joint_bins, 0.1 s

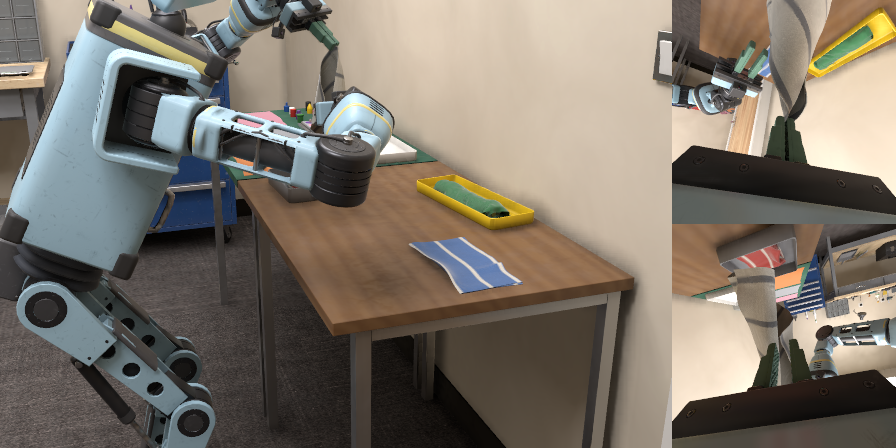R joints 101 39 -76 113 -64 27 -38, 463 43 1028, 3 97 -24, -100 3 1, 16. L joints 118 51 -55 118 -83 70 -172, 493 122 1174, 42 -67 -61, 87 49 6, 2. Torso joints 387. Base. Camera -32 -1584 1381, 28 90 -34, 95 -30 -1

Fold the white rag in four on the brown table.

129 126 127 127 127 127 130 33 128 128 128 128 128 128 128 0 128 128 128 128
